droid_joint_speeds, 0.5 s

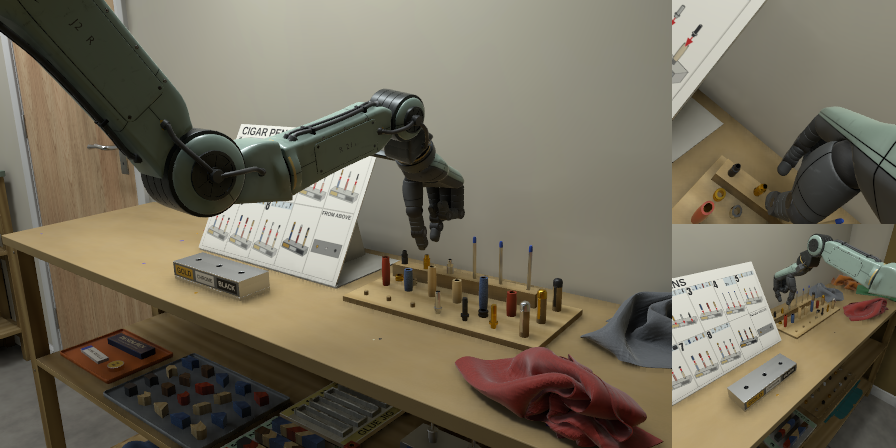R joints -14 29 73 9 -64 -13, 745 218 96, 4 2 -100, 89 45 4, 13, tips 20 32 149, 21 76 150, 7 52 90, -13 48 80. Torso joints 766. Camera 134 -702 414, 41 88 -26, 90 -43 -4

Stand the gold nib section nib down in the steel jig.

[-0.01, -0.01, -0.13, 0.02, 0.13, -0.03, 0.91, 0.000, 0.002, 0.000, 0.000, 0.002, 0.000, 0.000, 0.000, 0.000, 0.000, 0.000, -0.003, 0.000]
